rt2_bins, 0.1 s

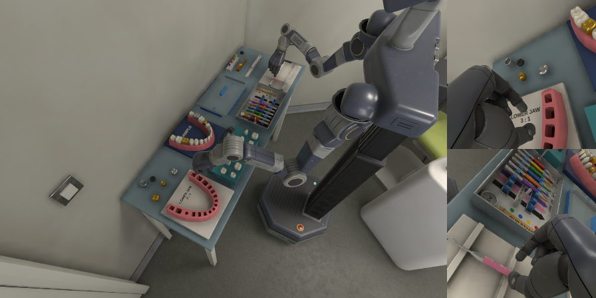R 444 -395 66, 0 0 -100, 3 100 0, 6, tips 15 32 124, 15 63 125, 6 43 74, -10 40 66, -22 39 60. L 475 415 174, 0 0 -100, -97 -26 0, 8, tips 15 -31 124, 15 -63 125, 6 -44 75, -10 -40 66, -21 -39 60. Base. Camera 201 781 1025, 25 -48 -84, -89 -46 0

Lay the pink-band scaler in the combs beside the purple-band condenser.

0 127 129 122 128 128 130 238 128 128 128 128 128 128 128 128 128 128 128 128 128 128 128 128 128 128 128 128 128 233 128 128 128 128 128 128 128 128 128 128 128 128 128 128 128 128 128 128
